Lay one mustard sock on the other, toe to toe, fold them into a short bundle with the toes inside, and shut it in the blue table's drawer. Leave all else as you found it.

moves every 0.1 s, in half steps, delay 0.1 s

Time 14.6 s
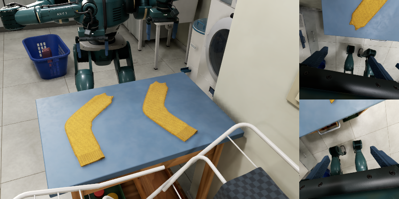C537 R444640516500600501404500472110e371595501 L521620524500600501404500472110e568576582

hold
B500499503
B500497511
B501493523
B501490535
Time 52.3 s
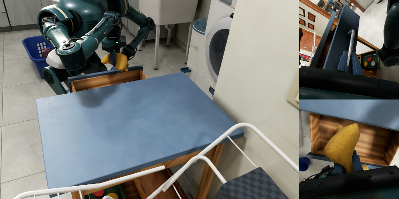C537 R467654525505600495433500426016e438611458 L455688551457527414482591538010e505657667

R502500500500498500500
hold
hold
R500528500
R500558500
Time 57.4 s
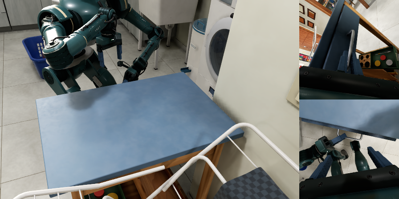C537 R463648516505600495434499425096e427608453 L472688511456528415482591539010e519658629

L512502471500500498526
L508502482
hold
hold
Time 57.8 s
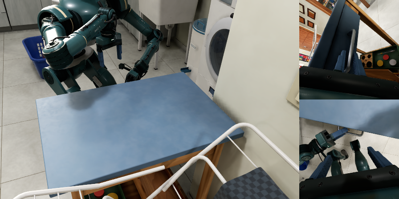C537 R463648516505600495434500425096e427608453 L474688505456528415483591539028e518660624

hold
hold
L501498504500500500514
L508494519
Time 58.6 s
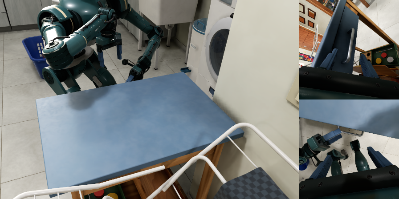C537 R463648516505600495434500425096e427608453 L480685517456528415483591539060e518658637

L517486539e501486541
L509492521e502490520
Le499498506
hold
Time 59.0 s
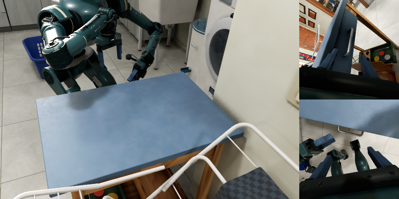C537 R463648516505600495434500425096e427608453 L482683522456528415483591539060e519656643

hold
hold
hold
hold
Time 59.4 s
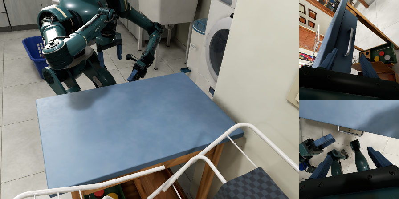C537 R463648516505600495434500425096e427608453 L482683522456528415483591539060e518656643

hold
hold
hold
hold
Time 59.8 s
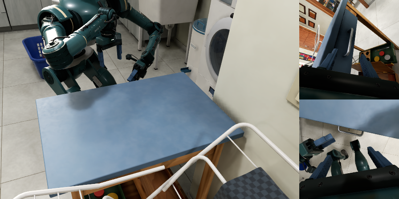C537 R463648516505600495434500425096e427608453 L482683522456528415483591539060e518656643

done
